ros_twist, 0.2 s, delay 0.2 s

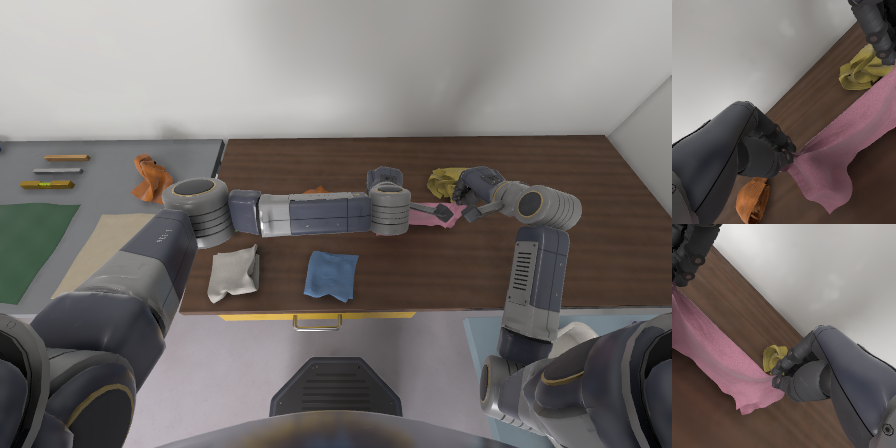R 521 -307 931, 25 0 -97, 95 21 25, 0, tips 15 40 125, 22 51 126, 4 48 125, -12 47 122, -28 49 109. L 520 -124 932, 25 0 -97, -95 19 -25, 0, tips 13 -42 124, 21 -50 126, 1 -51 126, -13 -47 122, -27 -49 109. Base. Head 0 57. Camera 103 -2 1470, 54 0 -84, 0 -100 0

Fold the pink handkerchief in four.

right_twist: {linear: {x: -0.036, y: 0.003, z: -0.036}, angular: {x: 0.01, y: -0.04, z: 0.00}}
right_gripper: {position: 0.000}
right_thumb: {thumb_x: 0.000, thumb_y: 0.000, thumb_z: 0.000}
right_index: {index_x: 0.000, index_y: 0.000, index_z: 0.000}
right_middle: {middle_x: 0.000, middle_y: 0.000, middle_z: 0.000}
right_ring: {ring_x: 0.000, ring_y: 0.000, ring_z: 0.000}
right_little: {little_x: 0.000, little_y: 0.000, little_z: 0.000}
left_twist: {linear: {x: -0.035, y: 0.000, z: -0.034}, angular: {x: 0.00, y: -0.08, z: 0.00}}
left_gripper: {position: 0.000}
left_thumb: {thumb_x: 0.000, thumb_y: 0.000, thumb_z: 0.000}
left_index: {index_x: 0.000, index_y: 0.000, index_z: 0.000}
left_middle: {middle_x: 0.000, middle_y: 0.000, middle_z: 0.000}
left_ring: {ring_x: 0.000, ring_y: 0.000, ring_z: 0.000}
left_little: {little_x: 0.000, little_y: 0.000, little_z: 0.000}
cmd_vel: {linear: {x: 0.000, y: 0.000}, angular: {z: 0.00}}
head: {pan: 0.00, tilt: 0.00}
